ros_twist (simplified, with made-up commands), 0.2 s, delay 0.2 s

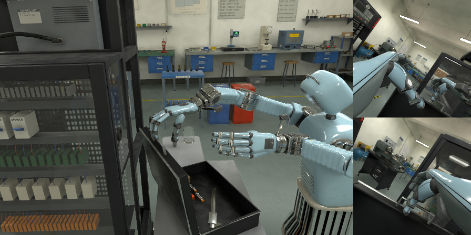R 717 184 426, 21 28 -94, 81 48 33, 66, tips 16 47 128, 25 130 127, 7 130 128, -11 131 123, -28 134 107. L 507 247 460, 84 -52 -16, -54 -78 -31, 108, tips 16 -23 126, 25 -155 127, 7 -155 127, -11 -156 122, -28 -156 103. Camera 593 987 817, 10 -93 -37, -100 -10 -2

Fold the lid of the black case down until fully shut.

right_twist: {linear: {x: 0.003, y: 0.000, z: -0.003}, angular: {x: 0.00, y: 0.00, z: 0.00}}
right_gripper: {position: 0.067}
right_thumb: {thumb_x: 0.000, thumb_y: 0.000, thumb_z: 0.000}
right_index: {index_x: 0.000, index_y: 0.000, index_z: 0.000}
right_middle: {middle_x: 0.000, middle_y: 0.000, middle_z: 0.000}
right_ring: {ring_x: 0.000, ring_y: 0.000, ring_z: 0.000}
right_little: {little_x: 0.000, little_y: 0.000, little_z: 0.000}
left_twist: {linear: {x: 0.000, y: -0.001, z: 0.000}, angular: {x: 0.00, y: 0.00, z: 0.00}}
left_gripper: {position: 0.108}
left_thumb: {thumb_x: 0.000, thumb_y: 0.000, thumb_z: 0.000}
left_index: {index_x: 0.000, index_y: 0.000, index_z: 0.000}
left_middle: {middle_x: 0.000, middle_y: 0.000, middle_z: 0.000}
left_ring: {ring_x: 0.000, ring_y: 0.000, ring_z: 0.000}
left_little: {little_x: 0.000, little_y: 0.000, little_z: 0.000}
